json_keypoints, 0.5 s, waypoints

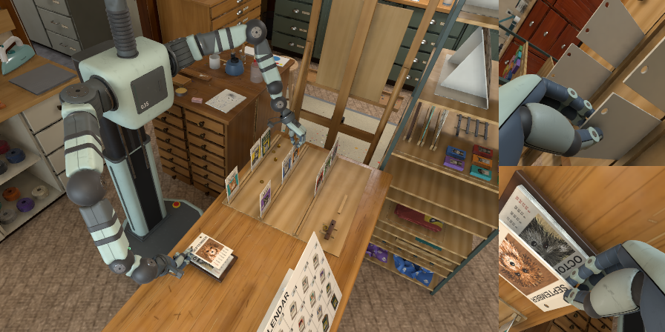R 472 -241 72, 1 99 -11, -3 -11 -99, 0, tips 13 35 104, 21 44 105, 4 45 104, -8 32 49. L 533 405 130, 10 1 -100, -99 -9 -10, 3, tips 13 -30 104, 20 -47 105, 5 -43 106, -9 -34 55. Base. Camera 915 -620 1048, -37 61 -71, 83 55 4
{"right": {"points": [471.5, -360.1, 86.0, 472.5, -239.8, 82.3, 471.9, -242.0, 62.4], "thumb": [12.6, 35.2, 103.8], "index": [20.5, 44.2, 105.4], "middle": [4.1, 45.0, 104.0], "ring": [-8.3, 32.1, 48.7]}, "left": {"points": [521.0, 404.3, 249.0, 521.3, 404.0, 128.4, 544.0, 406.1, 130.7], "thumb": [12.7, -29.7, 104.3], "index": [19.9, -47.3, 105.1], "middle": [5.4, -43.2, 105.5], "ring": [-8.6, -33.9, 55.0]}, "base": [0.0, 0.0, 0.000]}

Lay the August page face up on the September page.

{"right": {"points": [471.4, -360.0, 71.4, 472.4, -239.6, 67.9, 471.8, -241.9, 47.8], "thumb": [15.0, 52.1, 96.4], "index": [17.8, 34.9, 101.4], "middle": [4.3, 38.0, 100.6]}, "left": {"points": [521.1, 404.2, 249.1, 522.8, 404.0, 128.7, 542.7, 405.8, 130.7], "thumb": [13.6, -42.5, 100.7], "index": [19.1, -40.8, 103.5], "middle": [4.5, -36.2, 101.9], "ring": [-8.6, -33.9, 53.0]}, "base": [-0.1, 0.0, 0.001]}
